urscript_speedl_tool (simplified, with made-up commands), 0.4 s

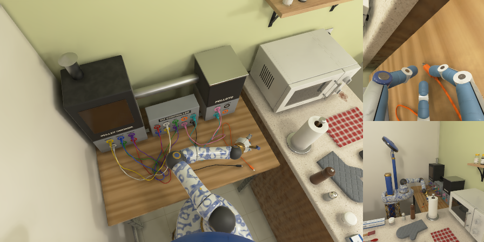R 391 1295 591, 50 65 57, -43 76 -49, 24, tips 0 -20 147, 17 10 146, -17 10 147. Base. Camera 1335, -1 87 49, 100 1 0

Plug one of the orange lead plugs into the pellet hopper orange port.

speedl(in_tool([0.001, 0.031, 0.051, 0.00, 0.00, 0.00]), a=5)
rq_move(213)
set_thumb([0.000, 0.000, 0.000])
set_index([0.000, 0.000, 0.000])
set_middle([0.000, 0.000, 0.000])
set_base([0.000, 0.000, 0.000])
